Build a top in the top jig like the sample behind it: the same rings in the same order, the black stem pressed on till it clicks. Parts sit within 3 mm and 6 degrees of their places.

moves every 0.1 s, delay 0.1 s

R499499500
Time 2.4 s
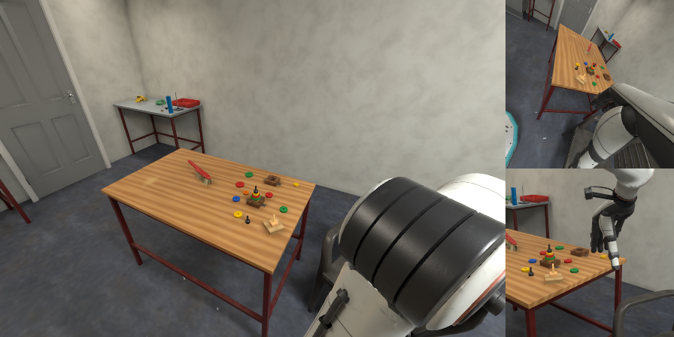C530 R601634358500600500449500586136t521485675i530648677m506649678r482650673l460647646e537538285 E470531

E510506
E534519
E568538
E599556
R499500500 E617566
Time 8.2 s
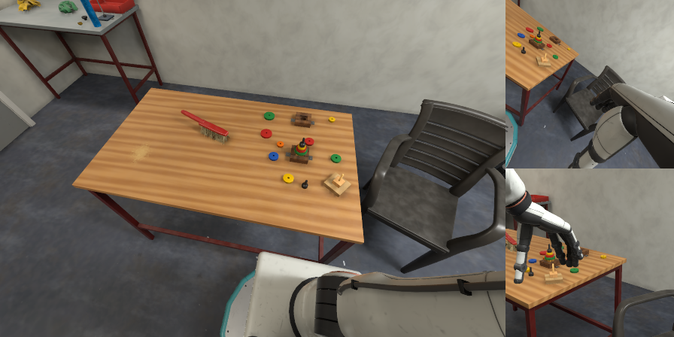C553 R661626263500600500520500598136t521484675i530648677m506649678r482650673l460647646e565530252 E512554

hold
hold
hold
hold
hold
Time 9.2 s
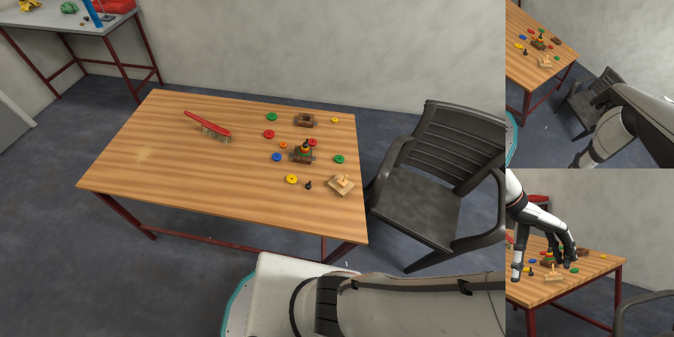C553 R661626263500600500520500598136t521485675i532648677m508649678r483588661l464609655e565531252 E512554

Rr502469434l506446433
Rr501496467l502484451
Rl499502478
Rr500500497l500501495
R495501507500498500500t500505501i501492501m500494500l501501496
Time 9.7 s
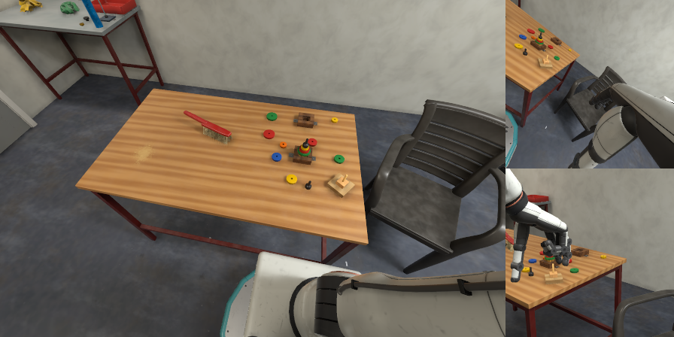C553 R661626263500600500520500598136t521484675i533648677m509649678r485557595l469555587e565531252 E512554

R488504518500496500500t500511501i501486501m500489500
R480508531500493500500t500512501i500487500m500488500
R474510541500491500500t500513500i500489500m500488500
R471511545500489500500t500512500i500488500m500488500
R470511546500489500500t500512500i500488500m500488500
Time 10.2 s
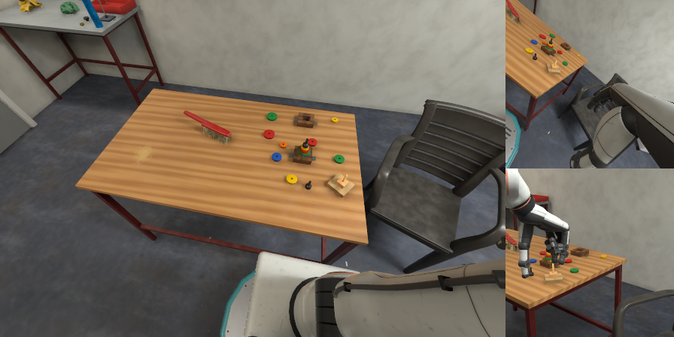C553 R650631280500600500506500600105t522503677i534627678m508631678r485557594l470555585e558529255 E512554

R470512547501489500500t500513500i500489500m501488500
R470512547501489500500t500512500i500488500m501488500
R470513547501489500500t500511500i500488500m500488500
R470513547501489500500t500510500i500488500m500488500
R470513547502489500500t500510500i500495500m500488500
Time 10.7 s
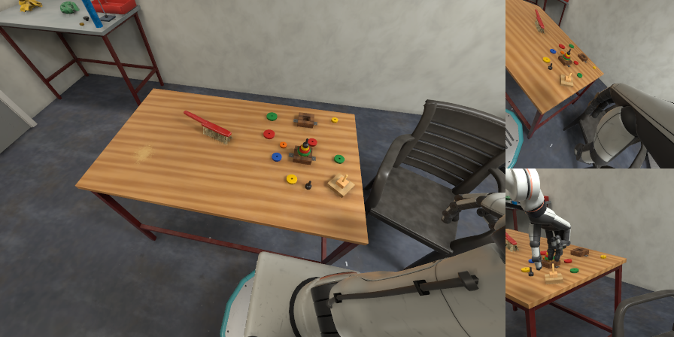C553 R634638305500600498485502599067t522521677i534608678m509611678r485557594l470555585e553529258 E512554

R470512546502489500500t500509500i500495500m500495500
R470513546502489501500t500502500i500497500m500495500
R470513546502489501500t500503500i500497500
R471514546502490500500t500503500i500498500r500500499
R470514546502490500500t501515498i499492499m500493498r500500496l501501497
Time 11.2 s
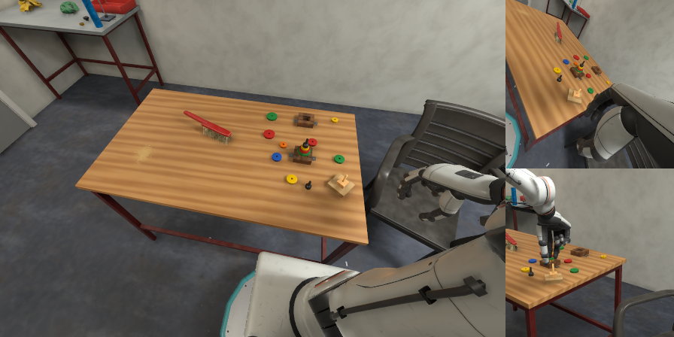C553 R618646329500600499465501594051t522530677i534602678m509602678r485557594l470555585e555529262 E512554

R470515546502489500500t500502500i500499500m500499500r501500500l501500500
R471514546502489500500t499497500i500502500m500502500r500500501l500500501
R470515547502489501500m500504501r500500502
R471515546502490501500
R472517544502490500500
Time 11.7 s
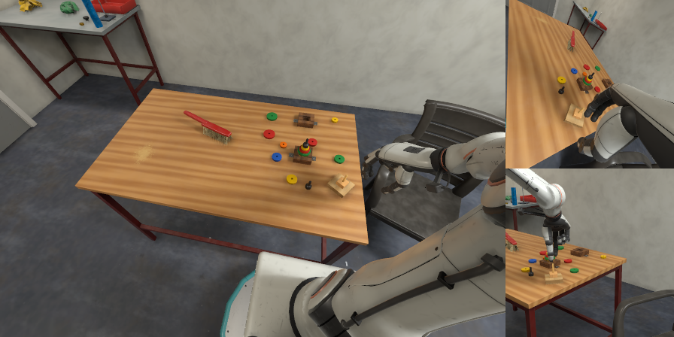C553 R602654354500600498446501584050t521531676i533602678m509602678r486557594l469556585e562531272 E512554

R474517541502490500500
R478516534502492500500
R485514523502495501500
R492509512502497501500
R498504504
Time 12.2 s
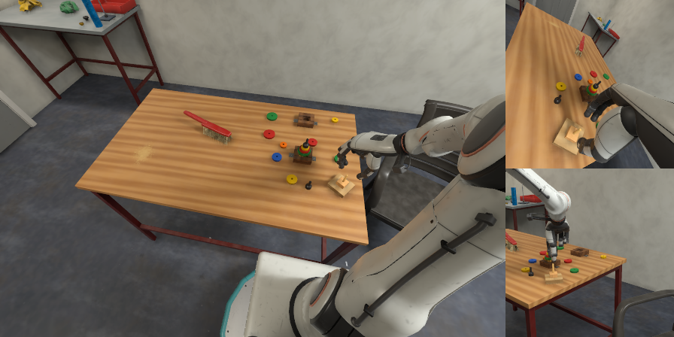C553 R592662369500600499436501577050t521531676i533602678m509602678r486557594l469556585e567535283 E512554

R500500501
hold
hold
hold
R500499499
R500499498
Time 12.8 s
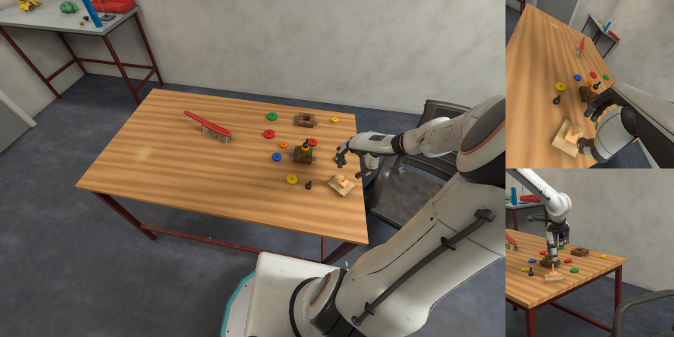C553 R592662369500600500436500577050t521531676i533602678m509602678r486557594l469556585e567535284 E512554

hold
R500499499
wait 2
R499511498
R499524497500499500500
R499534497
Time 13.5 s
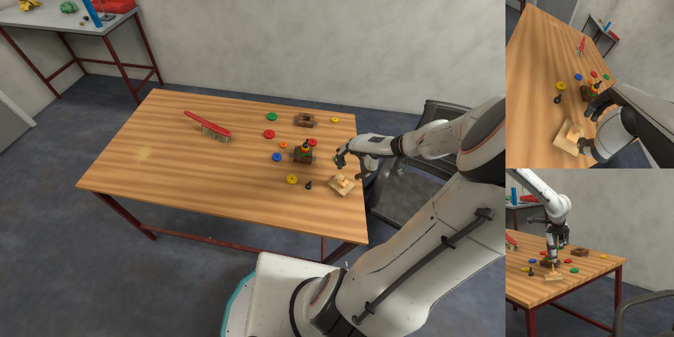C553 R592667369500600500435500576050t521531676i533602678m509602678r486557594l469556585e569537286 E512554

R499536497
R499530498
R499520499
R500510499
hold
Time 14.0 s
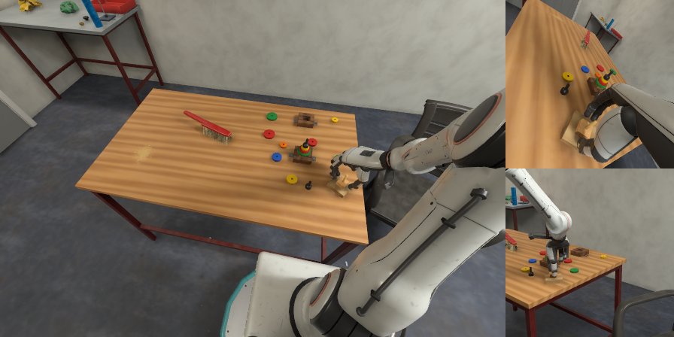C553 R592681368499600499435500576050t521531676i533602678m509602678r486557594l469556585e574541292 E512554

hold
hold
hold
R499500499
R499501498
R499503499
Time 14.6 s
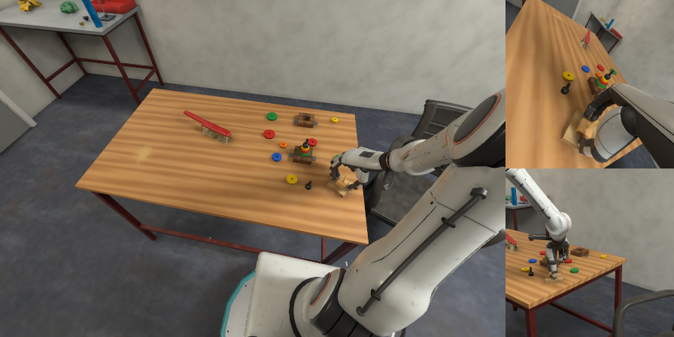C553 R592681368500600500435500576050t521531676i533602678m509602678r486557594l469556585e574541292 E512554

R500504499
R500505500
R500499499
hold
hold
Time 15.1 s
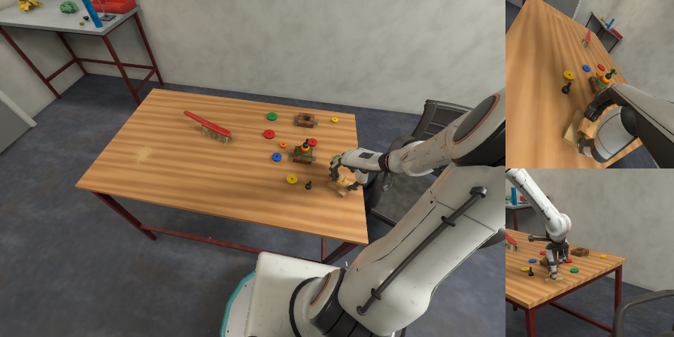C553 R592682368500600500435500576050t521531676i533602678m509602678r486557594l469556585e575541293 E512554

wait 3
R500497499t500503500i500499500m500498500
R500495499t500505500i500496500m500495500
Rt500505500m500495500
Rt500504500i500496500m500495500
Rt500503500i500496500m500495500
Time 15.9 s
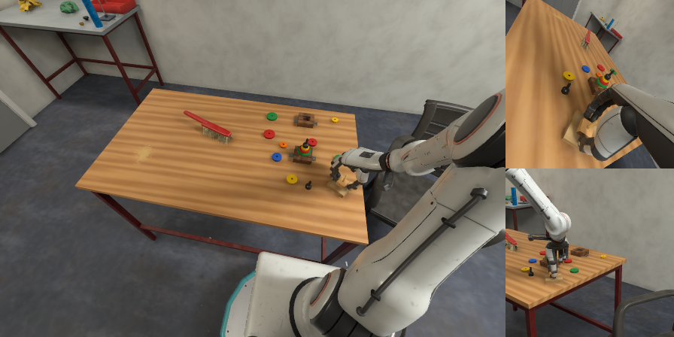C553 R592681368500600500435500576041t521535676i533598678m509597678r486557594l469556585e574541292 E512554

Rt500503500i500496500m500495500
Rt500503500i500496500m500495500
Rt500503500i500496500m500499500
Rt500498500i500496500
Rt500503500i500499500m500497499l501500499
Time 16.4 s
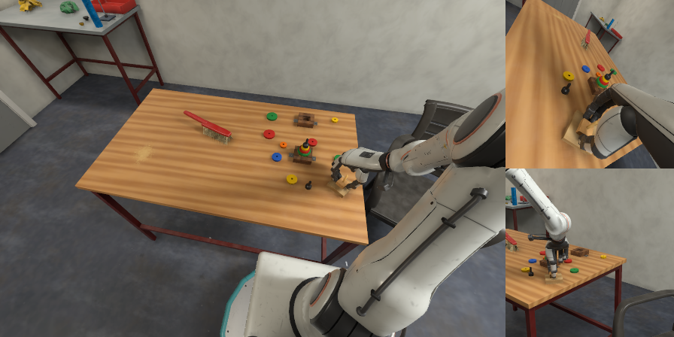C553 R592681368500600500435500576034t521538677i533593678m509593678r486557594l469556585e574541292 E512554

Rt501509498i500497499m500494498r500501496l501500497
Rt501516496i499496498m499493497r500500496l501501496
Ri499495498r500500496l501501496
R500497500t501515496i499493498m500492497r500500496l501501496
R499487502t501514497r500500496
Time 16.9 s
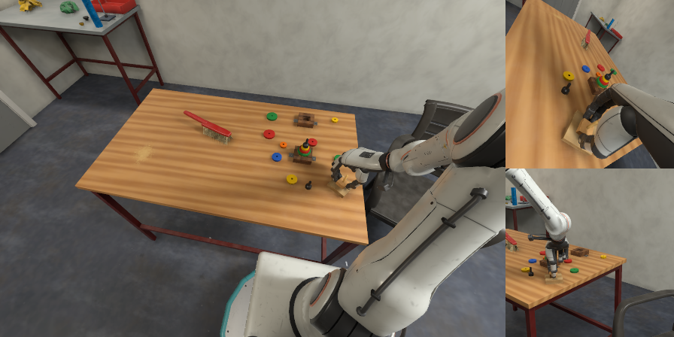C553 R592681368500600500435500576031t522540676i533593678m509592678r486557589l470557580e574541292 E512554

R498477507500502500500r500501496l500501497
R494477523500506500500r500501496l500501497
R490483539500510500500
R489490548500513500500m499492498r499501496l500501497
R489492550501514500500
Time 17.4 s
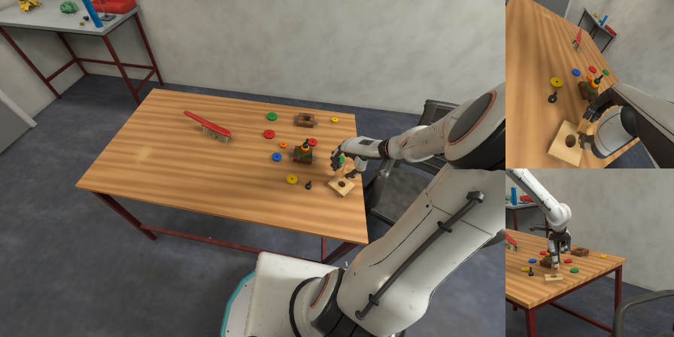C553 R589672380500600499444500583031t522539676i533592678m509591678r486558583l470558576e569540293 E512554

R488494552501514499500l500501497
R488494551501513499500r500502498
R488495551502513500500
R488496550502514500500
R488496550502514499500
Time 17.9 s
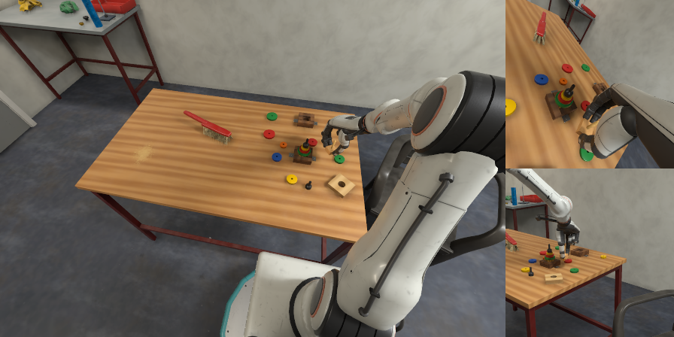C553 R583670408499600498467502594031t522539676i533592678m509591678r486560580l469559572e566545305 E512554

R488496551502513499500
R488497552502514499500
R488498551502514499500
R488498551503513499500
R488498552503513499500
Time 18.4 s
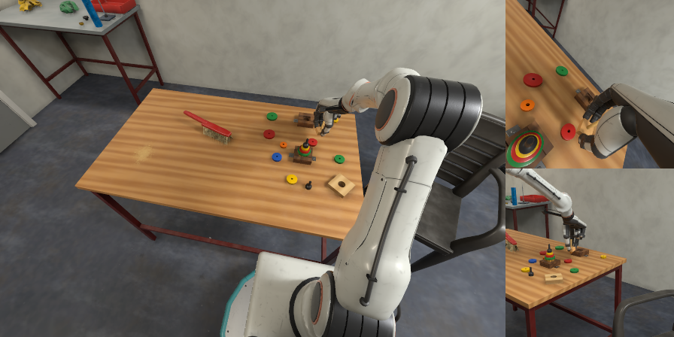C553 R577669435500600498491502600031t522539676i533592678m509591678r486560580l469559572e561556318 E512554

R488499552502514499500
R488500550502514499500
R489502546502513499500
R491505540502511499500
R495509526502507499500
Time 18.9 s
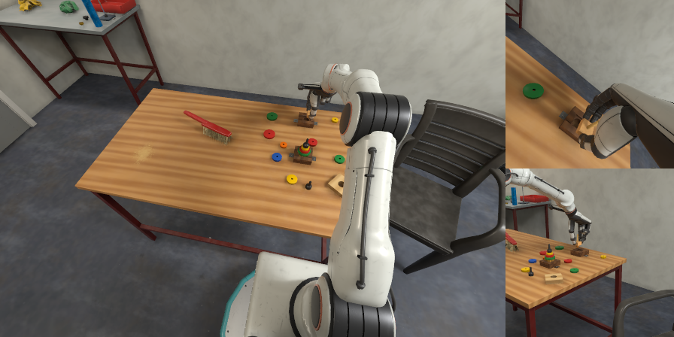C554 R570669462500600498516502599031t522539676i533592678m509591678r486560580l469559572e556575333 E512554

R498513512
R501509502
hold
hold
hold
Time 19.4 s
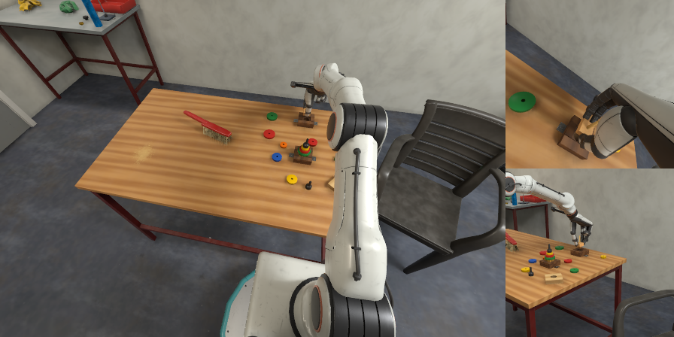C554 R569673467500600500520500598031t522539676i533592678m509591678r486560580l469559572e556579336 E512554

R502501497
R503502496500499500500
R503503495500498500500
R502503496
R501503498
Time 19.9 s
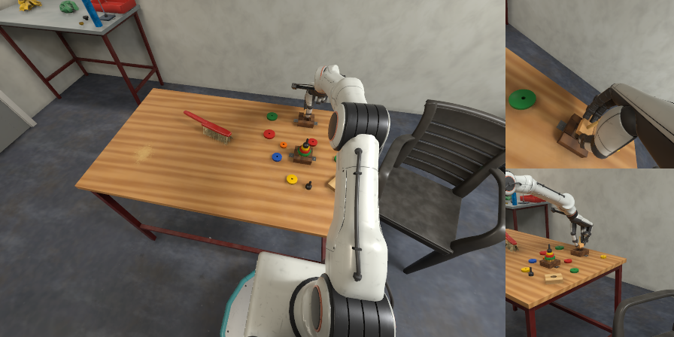C554 R570675466501600500518500598031t522539676i533592678m509591678r486560580l469559572e556578335 E512554

R500504499
R500505499t500515497i499494499r500501499
R500505498
R500505498
R500505499
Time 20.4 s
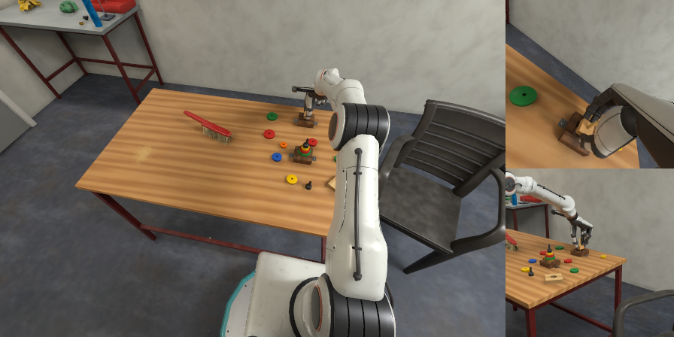C554 R570678466501600500518500598031t521539677i533592678m509591678r486561579l469559572e556579336 E512554

R500505499
R500504499
R500504499
R501505499
R500499499
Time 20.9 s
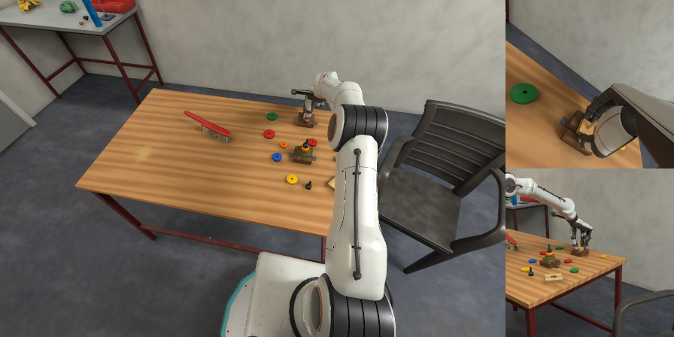C553 R570680466500600500518500598031t521539677i533592678m509591678r486561579l469559572e557581336 E512554

hold
hold
R501499499
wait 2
Rt500512497i500495499m500493498
R501498499t500505499i500498500m500497499
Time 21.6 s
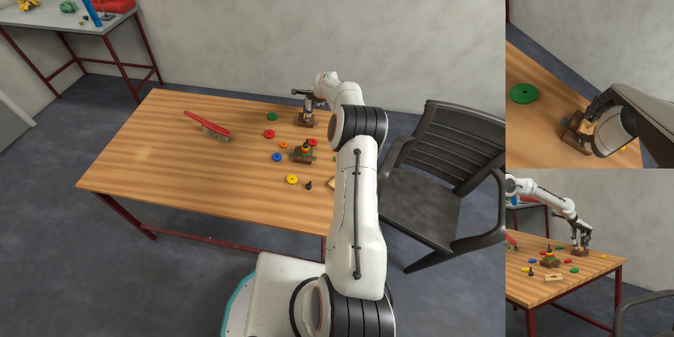C554 R570680466500600500518500598031t521539677i533592678m509591678r486561579l469559572e556581336 E512554

Rt500499500i500501500m500501500
Rt500499500
R500498499t500499500i500502500m500501500
Rt500498500i500502500m500502500
Rt500496500i500504500m500505500r500500501l500500501
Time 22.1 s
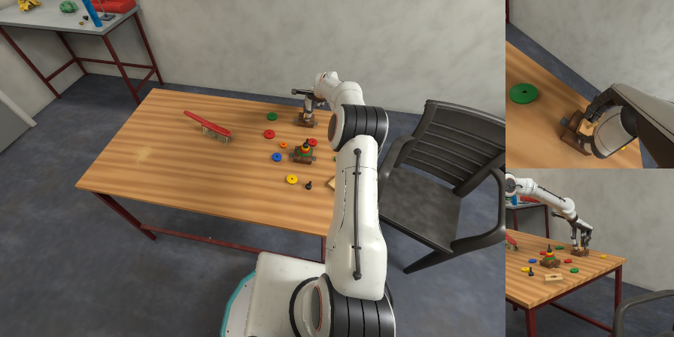C554 R570680466500600500518500598036t521537677i534595678m509594679r486561579l469559572e556580336 E512554

Rt500496500i500504500m500506500r500499502l500499502
Rm500504499r500497509l501497508
Rr500498506l501498505
R500492499t500497500i500504500m500503500r500496506l501498507
R498480499t500492500i500509500m500509500r500498505l501499506
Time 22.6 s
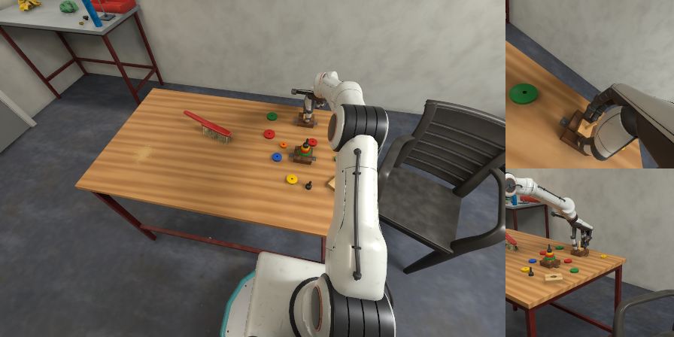C554 R570679466500600500518500598046t521533677i534599678m509600678r486557587l469556579e556580336 E512554

R487474502t500490500i500511500m500510500
R468479506r500500503
R454488508500499500500r500501502
R449497509r500501502
R450505509
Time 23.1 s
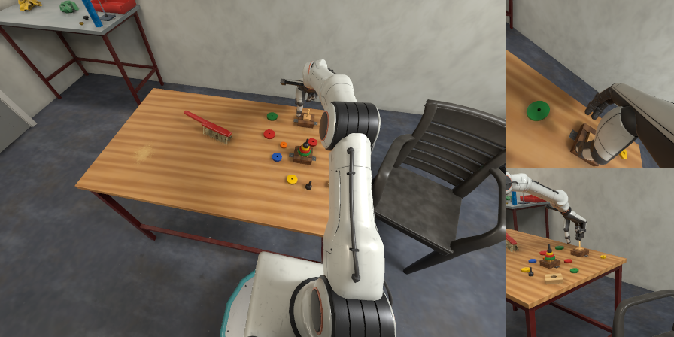C553 R553671469500600500518500598066t521523677i534610678m509610678r486557593l470556584e549579336 E512554

R451511510
R453514509
R458516507
R468516506
R480516503
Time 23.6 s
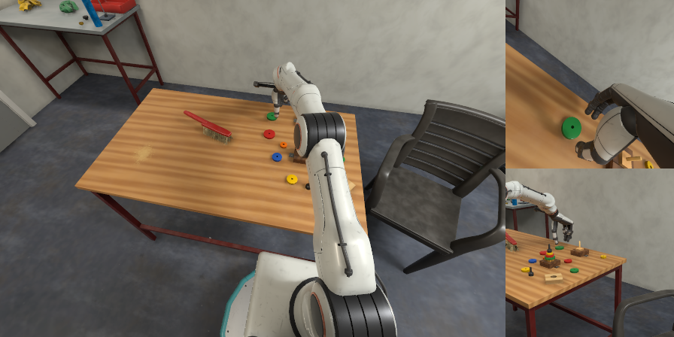C554 R529679474501600500518500598066t521523677i534610678m509610678r486557593l470556584e538591341 E512554

R490511501
hold
R500498500501500501500
R501498499
hold
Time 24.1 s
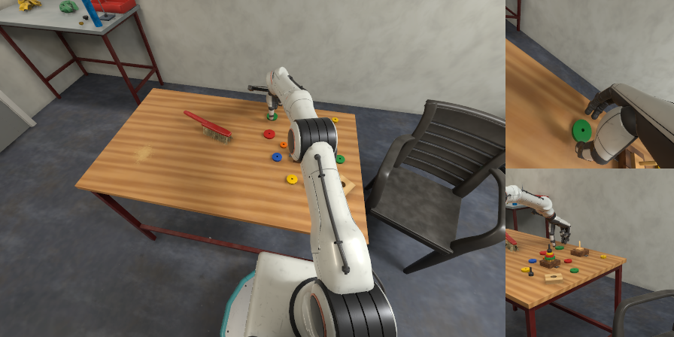C554 R526682475500600500518500598066t521523677i534610678m509610678r486557593l470556584e537594341 E512554

hold
R501504499
R502509499
R502510499
R501507499t500504500i500497500m500497500
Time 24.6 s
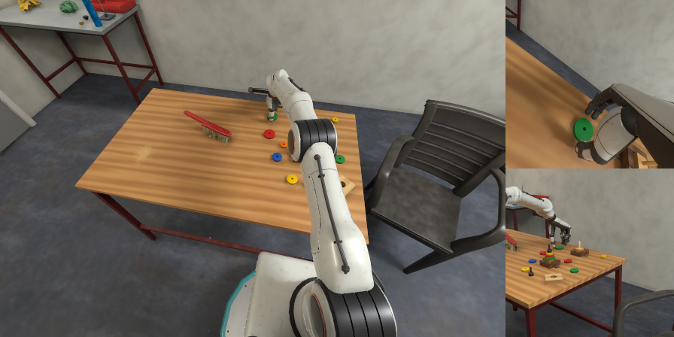C554 R527685475500600500518500598066t521523677i534610678m509610678r486557593l470556584e537595342 E512554

R500506498t500506500i500494500m500495500
R500505498m500495500
Rt500505500i500494500m500495500
R501501499t500504500i500494500m500495500
Rt500505500i500494500m500495500
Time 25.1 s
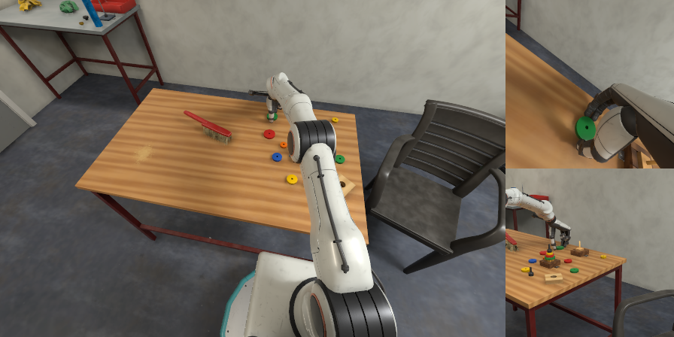C553 R527687475500600500518500598053t521528677i534602678m509602678r486557593l470556584e537596342 E512554

R501501499500500500500t500501500i500499500m500495500
Rt501505499i500498499m500499499
R501501499t501509498i500496499m500498499r499501497l500500497
Rt501513498i499495499m500497499r500500496l501500496
Rt501512498r500500496l501501496
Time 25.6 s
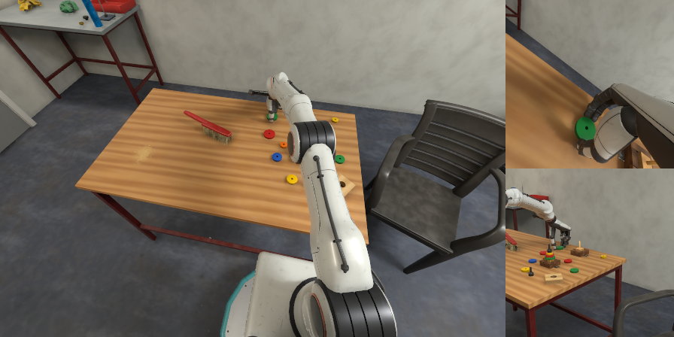C553 R527687475500600500518500598051t521528677i534600678m509601678r486557591l470556582e537597342 E512554

Ri499494499m500496499r500500496l501501496
Rr500500496l501501497
R502499499r500501496l500501497
R508490497r500501496l500501497
R517479495
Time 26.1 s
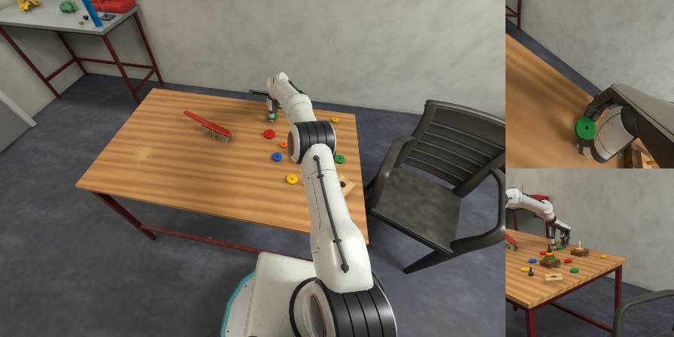C554 R528687474500600500518500598050t521529676i534600678m509601678r486558585l470558576e538595341 E512554

R530468494r499501496l500501497
R540467491
R545469490499501500500
R546471489r500502498l500501499
R546473489500501500500
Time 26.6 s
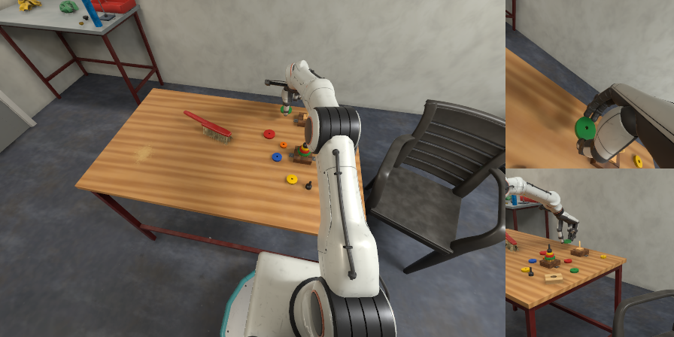C554 R548671471500600500518500598050t521529676i534600678m509601678r486559581l469559573e547580337 E512554

R547474489500501500500
R545478490
R541484491499501500500
R527497493
R512507496
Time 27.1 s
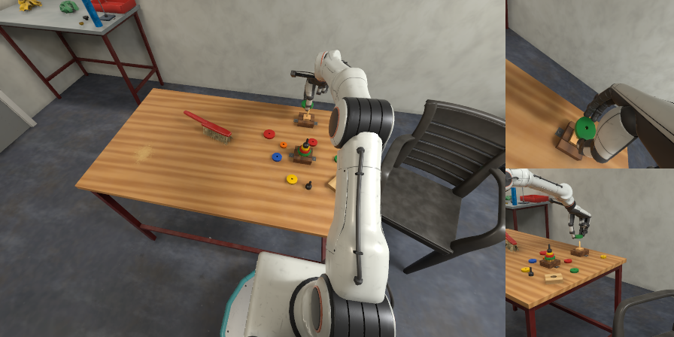C553 R569662466500600500520500598050t521529676i534600678m509601678r486560580l469560573e556574333 E512554

R502509498
hold
hold
R500498499
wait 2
R500500499
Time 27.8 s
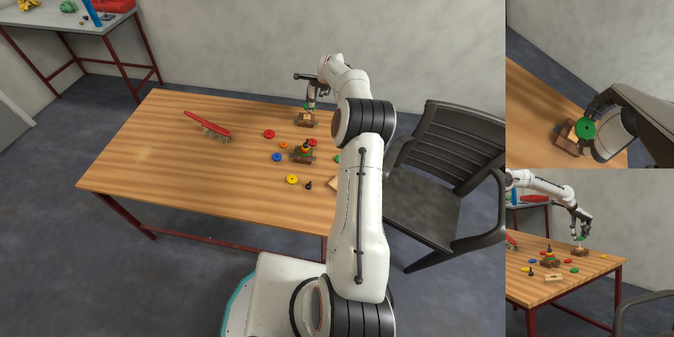C554 R570664466500600500520500598050t521529676i534600678m509601678r486560580l469560573e556574333 E512554

R500502498
R500504498
R500504498
R500504499
R500504499
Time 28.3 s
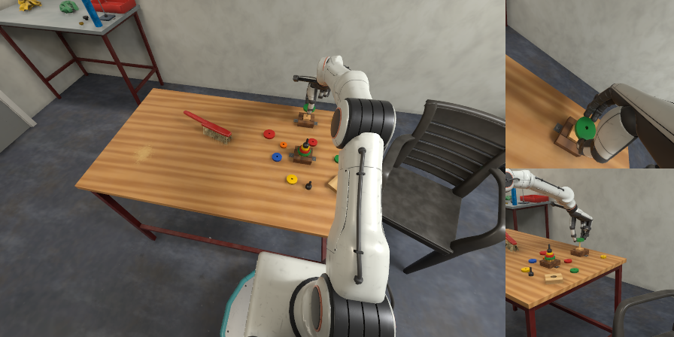C554 R570666466500600500520500598050t521529676i534600678m509601678r486560580l469560573e556575333 E512554

R500505499
R500504499
R501504499
R501504499
R501505499
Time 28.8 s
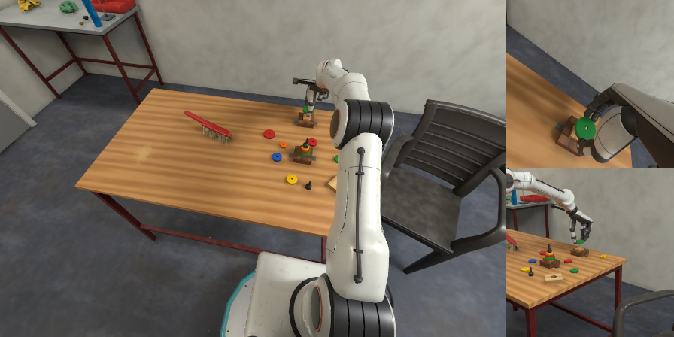C554 R570669466500600499520501598050t521529676i534600678m509601678r486560580l469560573e556576334 E512554

R500505499
R500505499
R500505498
R500505498
R500504499
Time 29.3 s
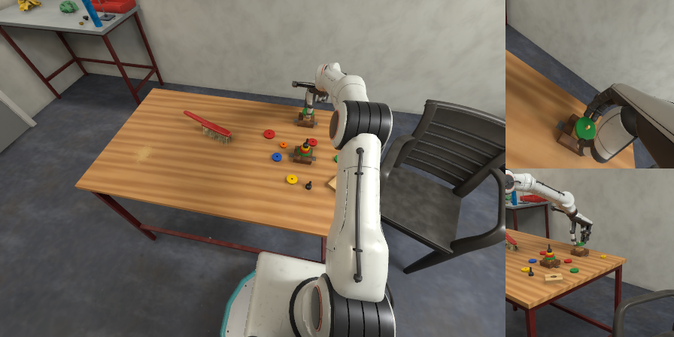C554 R570673466500600500520500598050t521529676i534600678m509601678r486560580l469560573e556577335 E512554

R500504499
R501504499
R501505499
R500505499
R500504499
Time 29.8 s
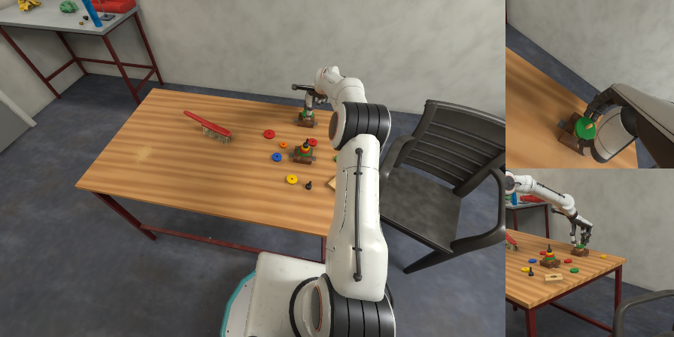C554 R570676466500600499520501598050t521529676i534600678m509601678r486560580l469560573e556578335 E512554

R500504499t500511499m500495499r499501499
R501504499
R500505499
R500505499
R500507499
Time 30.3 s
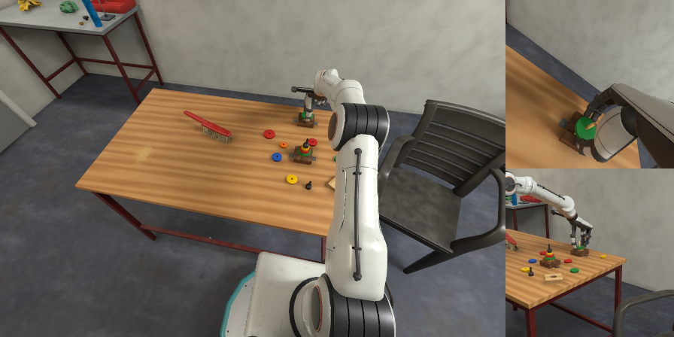C553 R570678466500600500520500598050t521528677i534600678m509600678r485561579l469560573e556579336 E512554

R500499499
hold
hold
hold
hold
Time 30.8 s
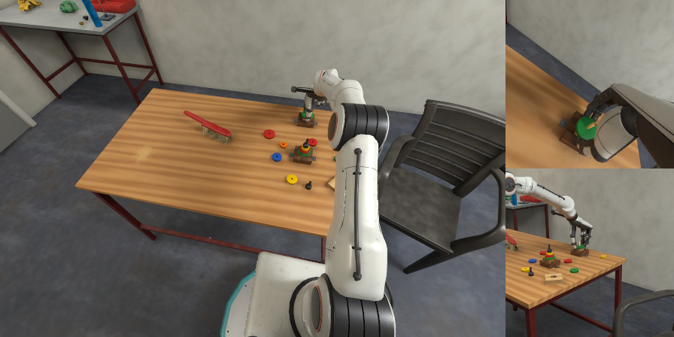C554 R570678466500600500520500598050t521529677i534600678m509601678r485561579l469560573e556579336 E512554

hold
R501498498t500506499i500497500m500497499
Rt500501500i500499500m500499500
R501498499t500499500i500501500m500501500
Rt500499500i500502500m500502500
R500498499t500498500i500502500m500502500
Rt500497500i500503500m500503500
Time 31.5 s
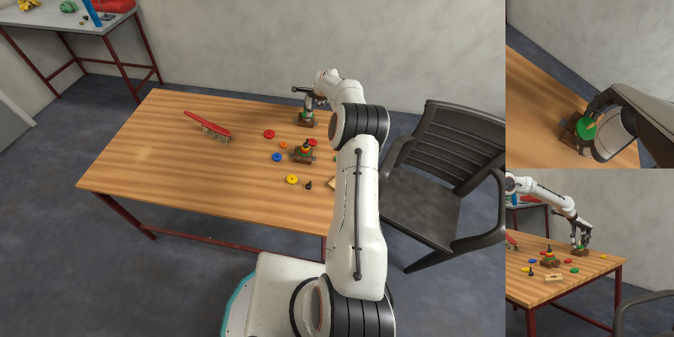C554 R570678466500600500520500598054t520527677i534602678m509603678r485561579l469560573e556579336 E512554

Rt500496500i500506500m500505500r500499502l500499502
Rt501499500i500505500r500497509l501497507
Rr500499507l501498504
R500497499t501501500r500499504l501498506
R501485498r500500503l501499506
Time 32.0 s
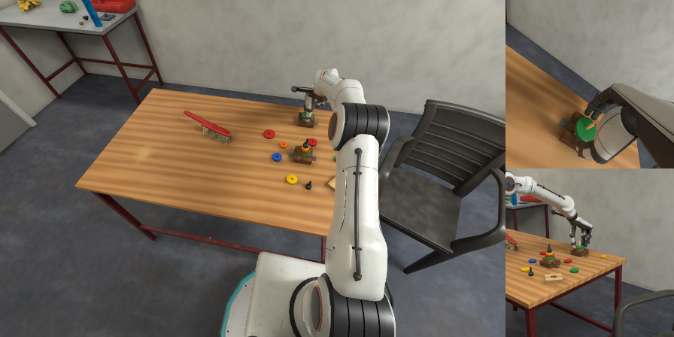C554 R570677466500600500520500598062t521524677i534608678m509608678r485559587l469557578e556579335 E512554

R501471495501498501500t500504500i500496500m500496500r500499507l501499506
R502463483501493501500t500505499i500497499m499497499r500499505
R503469469500488500500t500503500i500497500r500499504
R503483459500484500500t500503500i500498500m500498500r500500501
R504499455499482500500t499500500i500499500m500499500
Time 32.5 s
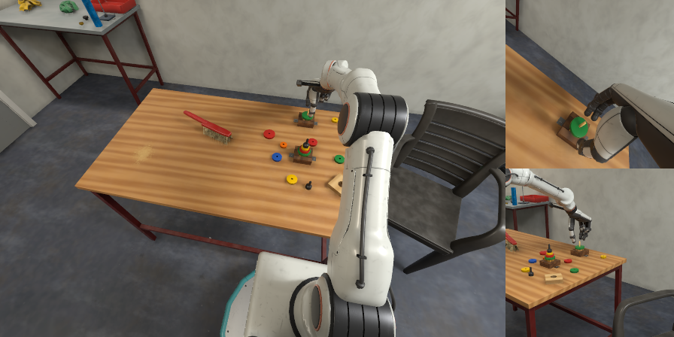C553 R571664457500600501507499600055t521529677i534604678m509605677r486557594l470556584e558563325 E512554

R504513456499482501500t499500500
R504520459499484501500t500499500
R503526460499485501500i500501500
R502531463499485501500
R502532472499489501500
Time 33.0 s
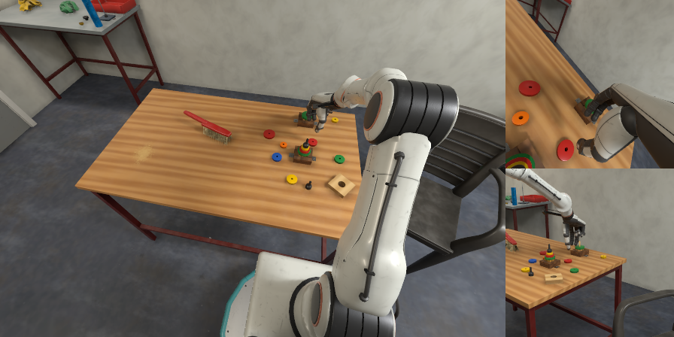C553 R572672435500600502477498597054t521529677i534604678m509604678r486557594l470556585e563555318 E512554

R501527483499494501500
R501516492499497501500
hold
R500500499
hold
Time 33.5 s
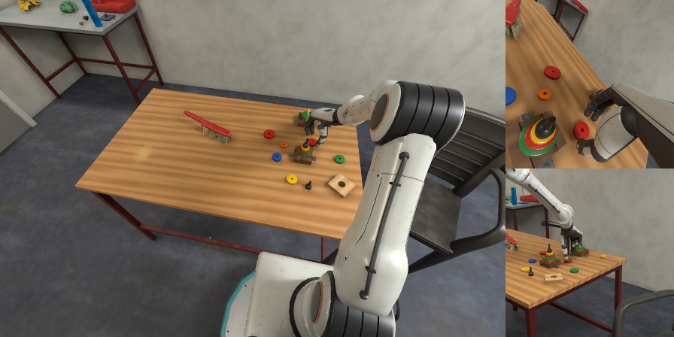C553 R573682429499600501468499595054t521529677i534604678m509604678r486557594l470556585e565557319 E512554

hold
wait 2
R499499499
hold
hold
R500500499
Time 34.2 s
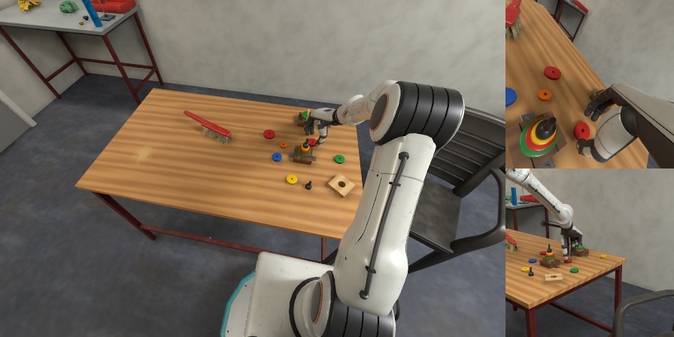C553 R572682429499600501468499595054t521529677i534604678m509604678r486557594l470556585e565557319 E512554

R501504499
R501509498
R501510498
R500508499t500503500i500497500m500498500
R500506499500500499500t500505500i500495500m500496500
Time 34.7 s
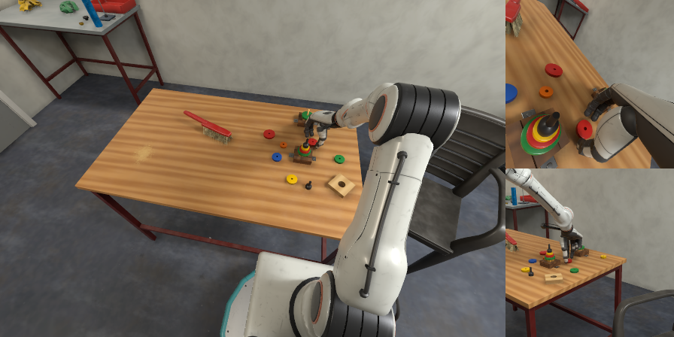C553 R573686429499600501468499595053t521529677i534604678m509603678r486557594l470556585e565559321 E512554

R500505499t500505500i500495500m500496500
Rt500505500i500495500m500496500
Rt500505500i500495500m500496500
Rt500505500i500495500m500496500
Rt500506499i500495500m500496500
